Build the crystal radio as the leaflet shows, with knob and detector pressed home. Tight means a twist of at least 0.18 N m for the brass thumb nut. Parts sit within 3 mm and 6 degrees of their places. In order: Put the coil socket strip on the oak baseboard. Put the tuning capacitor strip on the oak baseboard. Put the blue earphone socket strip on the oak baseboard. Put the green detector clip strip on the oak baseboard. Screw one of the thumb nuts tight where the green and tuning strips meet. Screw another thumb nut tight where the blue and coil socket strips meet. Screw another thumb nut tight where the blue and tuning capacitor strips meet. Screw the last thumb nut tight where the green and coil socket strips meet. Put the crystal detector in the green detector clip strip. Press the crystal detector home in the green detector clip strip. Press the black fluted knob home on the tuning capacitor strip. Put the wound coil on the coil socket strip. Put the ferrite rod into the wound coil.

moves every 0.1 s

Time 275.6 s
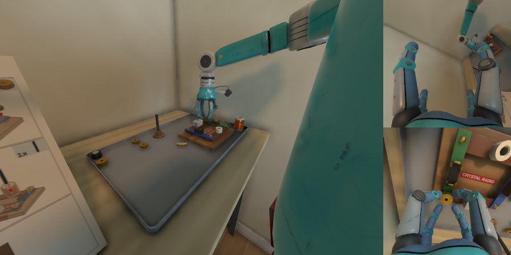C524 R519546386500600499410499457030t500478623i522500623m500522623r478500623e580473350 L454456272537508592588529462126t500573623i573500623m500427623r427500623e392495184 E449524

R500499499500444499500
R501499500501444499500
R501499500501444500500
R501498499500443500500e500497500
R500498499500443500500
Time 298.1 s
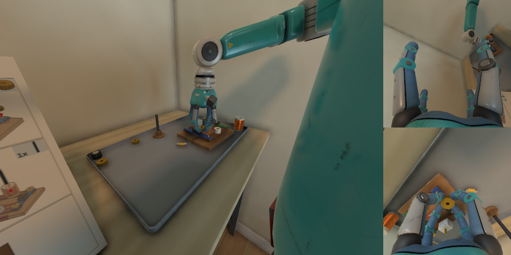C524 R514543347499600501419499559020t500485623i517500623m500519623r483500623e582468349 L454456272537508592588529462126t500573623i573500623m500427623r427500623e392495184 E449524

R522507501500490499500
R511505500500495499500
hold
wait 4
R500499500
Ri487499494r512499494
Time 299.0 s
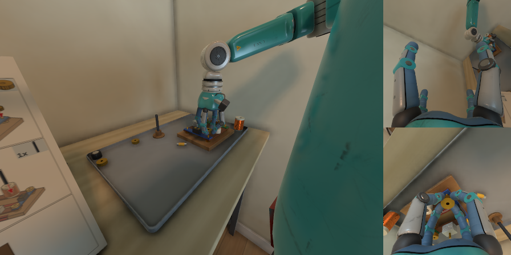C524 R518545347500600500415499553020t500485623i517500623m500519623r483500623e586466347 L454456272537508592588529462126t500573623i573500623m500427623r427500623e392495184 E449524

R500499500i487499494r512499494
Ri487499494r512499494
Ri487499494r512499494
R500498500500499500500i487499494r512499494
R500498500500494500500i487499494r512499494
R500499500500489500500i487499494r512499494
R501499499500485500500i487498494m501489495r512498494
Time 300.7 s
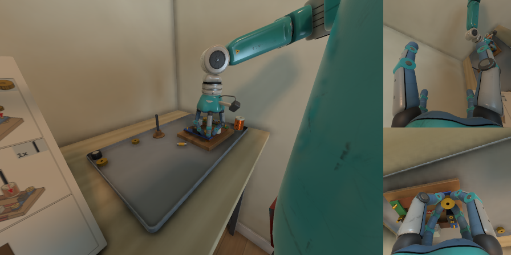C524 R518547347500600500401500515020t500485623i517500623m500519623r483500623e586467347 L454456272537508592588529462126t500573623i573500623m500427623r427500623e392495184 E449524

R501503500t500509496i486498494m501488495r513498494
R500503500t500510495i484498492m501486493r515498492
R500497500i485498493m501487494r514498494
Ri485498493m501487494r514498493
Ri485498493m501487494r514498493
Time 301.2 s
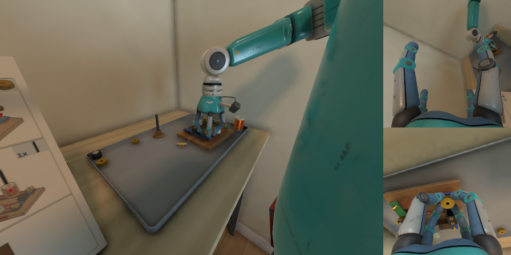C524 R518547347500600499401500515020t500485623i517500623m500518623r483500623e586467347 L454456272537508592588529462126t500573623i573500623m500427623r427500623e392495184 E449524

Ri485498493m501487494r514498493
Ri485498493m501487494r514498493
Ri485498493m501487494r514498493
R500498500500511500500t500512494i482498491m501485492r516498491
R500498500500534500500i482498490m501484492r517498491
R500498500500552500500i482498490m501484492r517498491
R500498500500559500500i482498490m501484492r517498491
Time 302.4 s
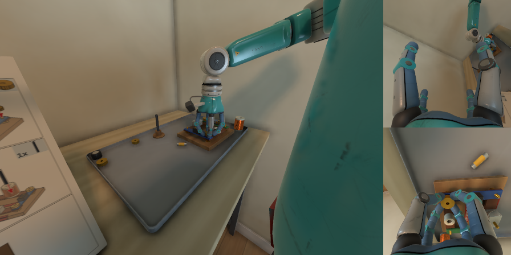C524 R518548347500600500513500599020t500485623i516500623m500518623r483500623e586469348 L454456272537508592588529462126t500573623i573500623m500427623r427500623e392495184 E449524

R501498500500560501500i482497491m501484492r517497491e501498499
R501498500500560501500i482497491m501484492r517497491
R501498500500560500500i482497491m501484492r517497491
R501499500499560500500i482497490m501484492r517497491
R501499499500560500500i482497490m501484492r517497491
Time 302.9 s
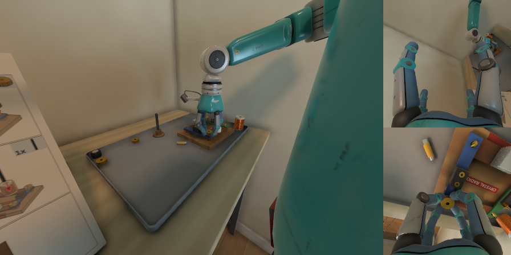C524 R518547347500600500595500532020t500485623i516500623m500518623r483500623e586468347 L454455272537508592588529462126t500573623i573500623m500427623r427500623e392494184 E449524

R501498499500560500500i482497490m501484492r517497491
R501498499500560501500i483497491m501486493r515497492
R501499499499560501500i482497490m501484492r517497491e500498500
R501498498499560500500i482497490m501484492r517497491
R500498498500561500500i482497490m501484492r517497491
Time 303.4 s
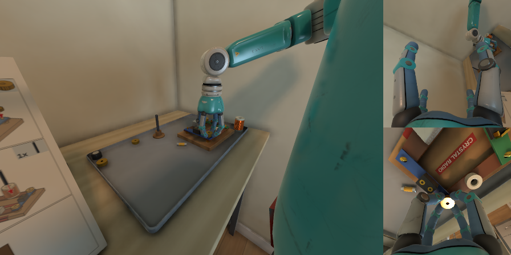C524 R518548347500600500570500429020t500485623i516500623m500518622r483500623e586470347 L454456272537508592588529462126t500573623i573500623m500427623r427500623e392495184 E449524

R500499499500560500500i482497490m501484492r517497491
R500498498500560501500i482497490m501484492r517497491
R500498498500560501500i482497490m501484492r517497491
R499498499499560501500t500513493i482497490m501485492r517497491
R499498499499560501500i482497490m501485492r517497491
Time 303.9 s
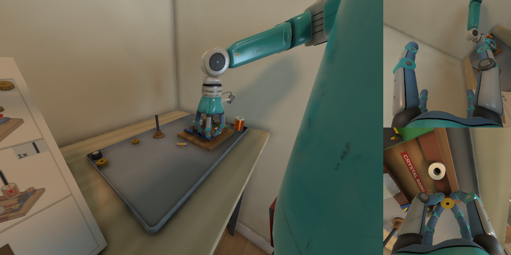C524 R518548347500600500467500406020t500485623i516500623m500518622r483500623e587471347 L454456272537508592588529462126t500573623i573500623m500427623r427500623e392495184 E449524

R500499499500560500500i482497490m501485492r517497491e498499501
R500498499500561500500i482497491m501485493r517497492
R500498499500549501500i482497490m501485492r517497491
R500499500500526501500i482497490m501484492r517497491
R500498500t500509496i487497494m501490496r512497495
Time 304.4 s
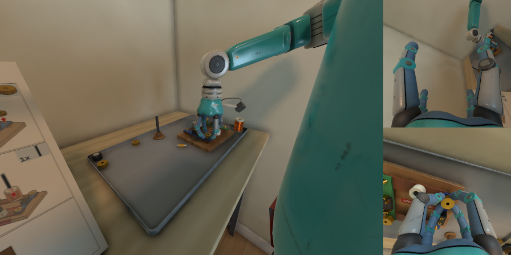C524 R518549347500600500406500466020t500485622i516500623m500519622r483500623e587472347 L454458272537508592588529462126t500573623i573500623m500427623r427500623e393496183 E449524

Ri487497494m501490496r512497495
Rt500510495i485497493m501488495r514497494
R500499500500500500500t500506497i491498496m501493497r508498496
Rt500501500i499500500m500499500r501500500
Rt500499500i501500500m500501500r499500500
Rt500497500i502500500m500503500r497500500
Rt500497499i503500499m500504499r496500499
Rt500497499
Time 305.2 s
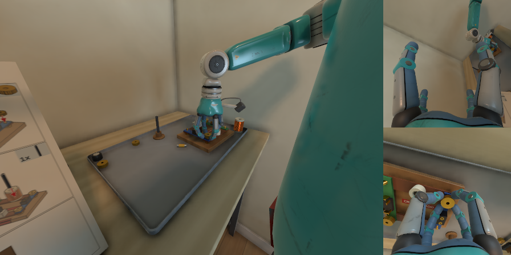C524 R518549347500600500406500467027t500481623i520500623m500522623r480500623e587472347 L454457272537508592588529462126t500573623i573500623m500427623r427500623e393496183 E449524

Ri502500500m500501500r498500500
Rt500498500i502500500m500499500
R501496499500489500500t500498501m500499501
R501492499500465499500
R501491500500447499500r499500500
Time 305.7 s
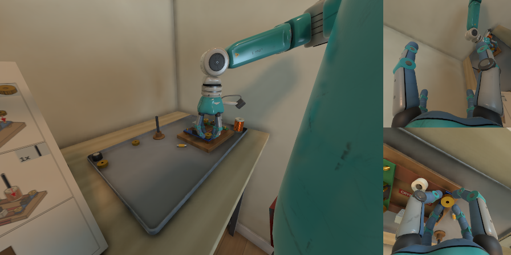C524 R518548347500600500422500438030t500478623i522500623m500522623r478500623e587471347 L454457272537508592588529462126t500573623i573500623m500427623r427500623e393496183 E449524

R500494500500441500500t500499500
R500497500500440500500
R501498500500440500500
R501499500500440500500
R501499499500440500500
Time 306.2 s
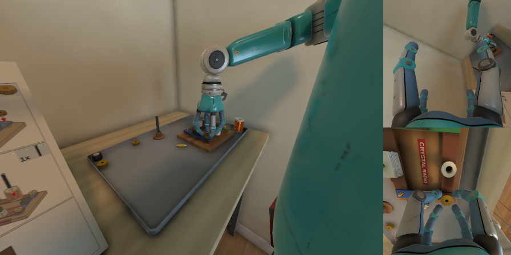C524 R518547347500600499521499402031t500478623i522500623m500522623r477500623e587470347 L454457272537508592588529462126t500573623i573500623m500427623r427500623e393496183 E449524

R500499499500440500500
R500499499501440500500
R500499500501440500500e500497500
R501499500500440500500
R501498500500439500500
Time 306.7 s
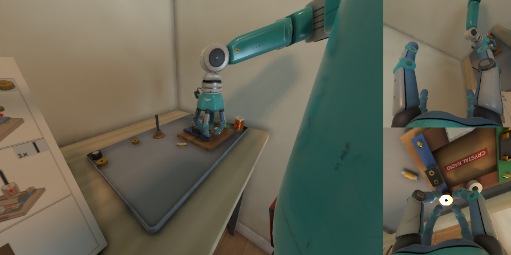C524 R518546347500600500597499476031t500478623i522500623m500522623r477500623e587468347 L454456272537508592588529462126t500573623i573500623m500427623r427500623e393495184 E449524

R500498499500440500500
R500499499500440500500
R500499500500439500500
R501499500500439500500e500497500
R501498500500440500500
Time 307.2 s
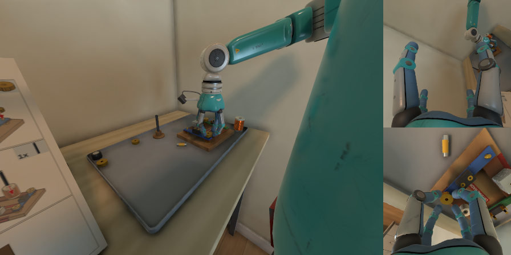C524 R518546347500600500563500578031t500478623i522500623m500522623r477500623e587468347 L454456272537508592588529462126t500573623i573500623m500427623r427500623e392496184 E449524

R500498500500440500500
R500499499500441500500
R501499499500440500500
R501499499500439500500
R501499500500440500500
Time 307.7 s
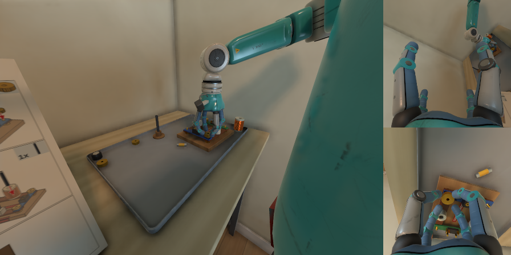C524 R518546347500600499459501591031t500478623i522500623m500522623r477500623e587468347 L454457272537508592588529462126t500573623i573500623m500427623r427500623e392496184 E449524

R500499500500440500500e498495501
R500501500501439500500
R500504500501439500500
R501506499500451500500
R501503500500475500500
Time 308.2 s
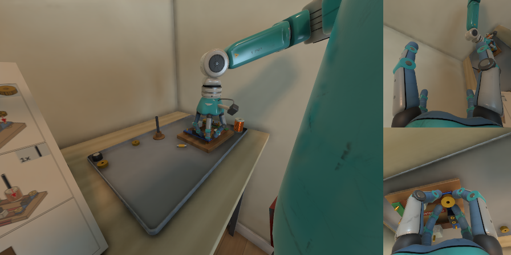C524 R518549347500600500401500515031t500478623i522500623m500522623r477500623e586469348 L454458272537508592588529462126t500573623i573500623m500427623r427500623e393496183 E449524

R501500499500493500500
R500498499
hold
Rt500505500i496500500m500495500r505500500
hold
Rt500505500i496500500m500495500
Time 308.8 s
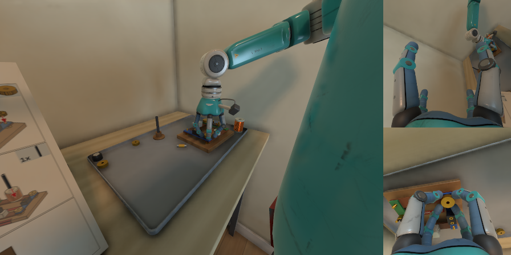C524 R518549347500600500401500513025t500481623i520500623m500520624r480500623e586469348 L454458272537508592588529462126t500573623i573500623m500427623r427500623e393496183 E449524

Rt500504500i496500500m500499500r505500500
R501499500t500501499i498500499m500496498r502500499
Rt500505497i492500496m500490495r508500496
Rt500508496i487500494m500485493r512500494
hold
R501499500500511500500r510500495
R501499500500535500500m500487494
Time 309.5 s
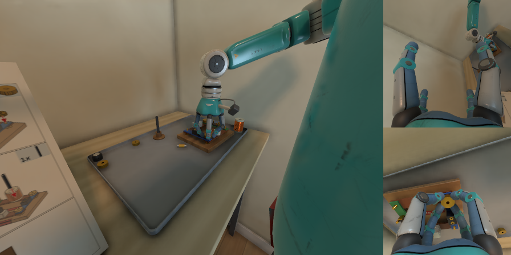C524 R518549347500600500402500519020t500484622i518500623m500518623r484500622e586469348 L454458272537508592588529462126t500573623i573500623m500427623r427500623e393496183 E449524

R501498500500553500500
R501498500500559500500t500508496i486500493m500485493r511500494
R501499500500560500500t500509495i485500492m500483492r513500494
R501499500500560500500t500511495i483500491m500482491r514500493
R501498500500561501500
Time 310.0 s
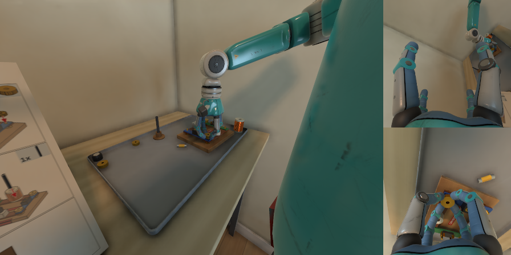C524 R518549347500600500468501595020t500484622i518500622m500517623r484500622e586470348 L454458272537508592588529462126t500573623i573500623m500427623r427500623e393496183 E449524

R501498501500560501500
R501499501500561500500t500511494
R501499500500560500500
R501498501500561500500
R501498501500560500500e500499500
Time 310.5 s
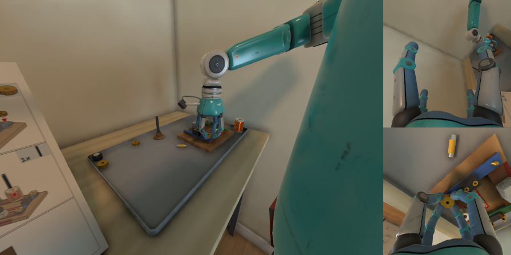C524 R518549347500600500572500570020t500484622i517500622m500517623r484500622e587471347 L454458272537508592588529462126t500573623i573500623m500427623r427500623e393496183 E449524

R501499500500560500500
R501499500500560500500
R501498500500560500500
R501499500500560501500t500510495i485500493m501485493r513500494
R501499500500560501500t500508496i487500494m501487494r511500495
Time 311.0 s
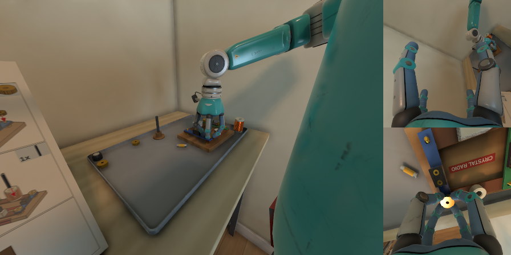C524 R518549347500600500594500467020t500484622i517500622m500517623r484500622e587471347 L454457272537508592588529462126t500573623i573500623m500427623r427500623e393496183 E449524

R500498500500560500500t500507497i489500495m501488495r509500496e498499501
R500499500499561500500m501488495
R501499499500560500500m501488495
R501499499500560500500m501488494
R501499499499560500500
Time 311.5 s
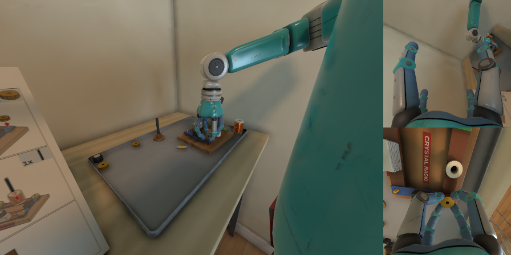C524 R518551347500600500512500401020t500483623i517500622m500517623r483500622e587474347 L454459272537508592588529462126t500573623i573500623m500427623r427500623e393498182 E449524

R501499499499561501500m501488494
R501499499500560500500t500508496
R500499499500560500500i488500494m501487494r511500495e499501501
R500499499500561500500t500510495i486500493m501486493r513500494
R500498499500549500500t500508496i488500494m501487494r511500495
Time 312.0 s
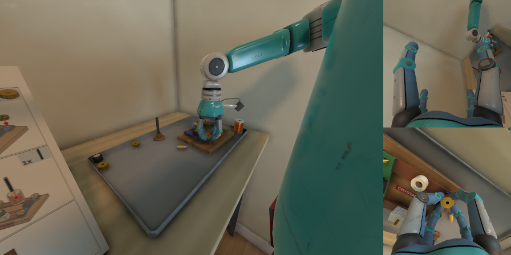C524 R518551347500600500415500447020t500484622i517500622m500517623r483500622e587474347 L454459272537508592588529462126t500573623i573500623m500427623r427500623e393497183 E449524

R500499499499525500500i489500495m501488495r510500495
Rm501488495
R500499499500501501500m501488495
Rt500509496i487499494m501486494r512499495
Rt500510495i486499493m501485493r513499494
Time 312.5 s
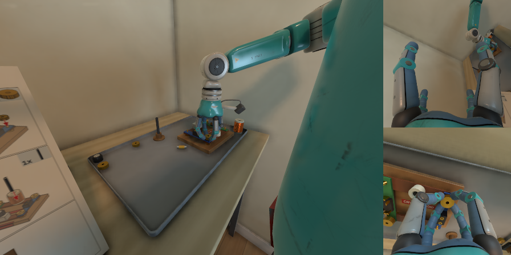C524 R518551347500600500406500467020t500484622i517500622m500517623r483500622e587474347 L454459272537508592588529462126t500573623i573500623m500427623r427500623e393497183 E449524

Rt500506497i492500496m500491496r508500496
Rt500501500i499500500m500499500r501500500
Rt500499500i501500500m500502500r499500500
Rt500497500i503500500m500503500r497500500
R500499499t500497500i503500500m500503500r497500500
hold
Rt500499500i501500500
Rt500499500i501500500m500502500r499500500
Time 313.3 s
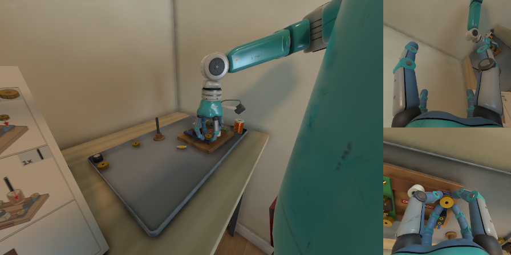C524 R518551347500600500406500467028t500480623i521500623m500521623r480500623e587474347 L454459272537508592588529462126t500573623i573500623m500427623r427500623e393497183 E449524

R501497500500489500500t500498500r499500500
R501493499501465499500r498500500
R500491499501447499500i501500500
R500494499500442500500
R501498500500440500500
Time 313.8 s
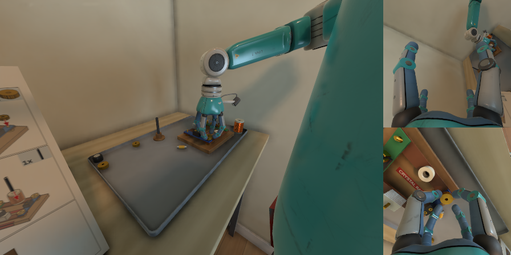C524 R518548347500600500456500410031t500478623i522500623m500522623r478500623e587473347 L454459272537508592588529462126t500573623i573500623m500427623r427500623e393497183 E449524

R501499500500439500500
R500499500501440500500
R500499499501441500500
R501499499500440500500
R501498500500439500500
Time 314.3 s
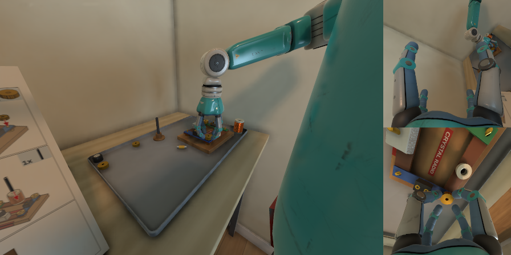C524 R518548347500600500561500421031t500478623i522500623m500523623r478500623e587472347 L454459272537508592588529462126t500573623i573500623m500427623r427500623e393497183 E449524

R500498500501440500500e498496501 Le500501500
R500499499501439500500
R500499500500440500500
R501499500500440499500
R501498500500440499500
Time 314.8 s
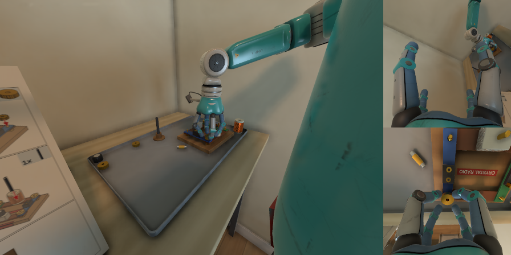C524 R518548347500600500598500521031t500478623i522500623m500523623r478500623e587471347 L454459272537508592588529462126t500573623i573500623m500427623r427500623e393497183 E449524

R501498499500439500500
R500499499500440500500
R501499499501440500500
R500499500501440500500
R501499500500440500500
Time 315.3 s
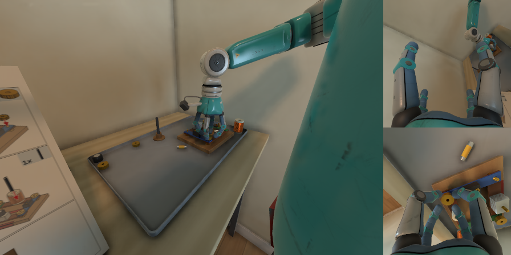C524 R518548347500600500524500597031t500478623i522500623m500523623r478500623e587471347 L454459272537508592588529462126t500573623i573500623m500427623r427500623e393497183 E449524

R500499500500440500500
R501499500500440500500e499496500
R500499500500440499500
R500498500501440500500
R500500499500440500500
